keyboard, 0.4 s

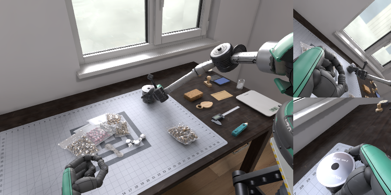R 10 621 970, -60 62 51, 64 -2 77, 96, tips 15 -13 123, 21 105 124, 4 107 126, -13 107 121, -29 104 102. L -115 397 311, 63 9 77, 78 -1 -63, 0, tips 17 -40 105, 20 -51 107, 7 -44 68, -10 -41 60, -22 -40 55. Camera 679, -1 56 83, 100 1 0

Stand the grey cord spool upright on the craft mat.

R> d9 r9 s8
